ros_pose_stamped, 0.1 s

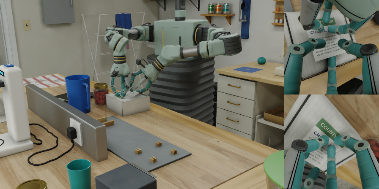R 598 31 86, 1 0 -100, -6 -100 0, 12, tips 0 -14 147, 11 7 146, -13 7 146. L 542 61 102, 45 -59 -67, -12 -79 60, 33, tips 0 22 147, 19 -11 147, -26 -13 147. Base. Camera 1695 1055 508, -74 -61 -28, -63 78 -3
right_pose: {position: {x: 0.5977, y: 0.0306, z: 0.0856}, orientation: {x: -1.000, y: 0.028, z: -0.007, w: 0.001}}
right_gripper: {position: 0.0122}
right_thumb: {thumb_x: 0.0000, thumb_y: -0.0144, thumb_z: 0.1466}
right_index: {index_x: 0.0113, index_y: 0.0072, index_z: 0.1463}
right_middle: {middle_x: -0.0127, middle_y: 0.0068, middle_z: 0.1465}
left_pose: {position: {x: 0.5424, y: 0.0614, z: 0.1020}, orientation: {x: 0.915, y: 0.017, z: 0.238, w: 0.326}}
left_gripper: {position: 0.0331}
left_thumb: {thumb_x: 0.0000, thumb_y: 0.0224, thumb_z: 0.1471}
left_index: {index_x: 0.0190, index_y: -0.0108, index_z: 0.1465}
left_middle: {middle_x: -0.0260, middle_y: -0.0134, middle_z: 0.1468}
base: {forward: 0.0000, left: 0.0000, turn_left: 0.000}

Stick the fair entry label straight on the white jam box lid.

right_pose: {position: {x: 0.5965, y: 0.0309, z: 0.0768}, orientation: {x: -1.000, y: 0.027, z: -0.002, w: 0.000}}
right_gripper: {position: 0.0200}
right_thumb: {thumb_x: 0.0000, thumb_y: -0.0163, thumb_z: 0.1476}
right_index: {index_x: 0.0173, index_y: 0.0072, index_z: 0.1483}
right_middle: {middle_x: -0.0167, middle_y: 0.0098, middle_z: 0.1485}
left_pose: {position: {x: 0.5339, y: 0.0650, z: 0.1017}, orientation: {x: 0.915, y: 0.018, z: 0.238, w: 0.326}}
left_gripper: {position: 0.0330}
left_thumb: {thumb_x: 0.0000, thumb_y: 0.0225, thumb_z: 0.1471}
left_index: {index_x: 0.0192, index_y: -0.0108, index_z: 0.1465}
left_middle: {middle_x: -0.0263, middle_y: -0.0130, middle_z: 0.1474}
base: {forward: -0.0001, left: -0.0001, turn_left: 0.000}
